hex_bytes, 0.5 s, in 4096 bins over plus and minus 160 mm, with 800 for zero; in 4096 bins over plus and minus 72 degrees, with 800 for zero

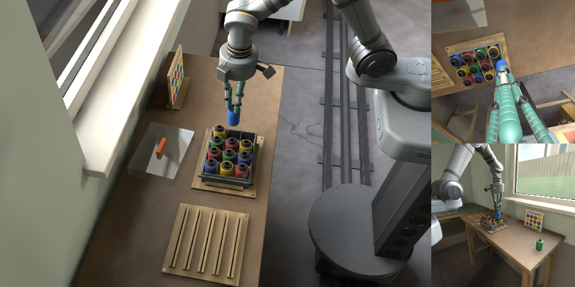R 68 874 864, -1 100 1, -33 -1 94, 17. Base. Camera 1046, 1 77 63, 100 -1 0

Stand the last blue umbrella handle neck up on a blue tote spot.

82474B944800800800ECA800800800
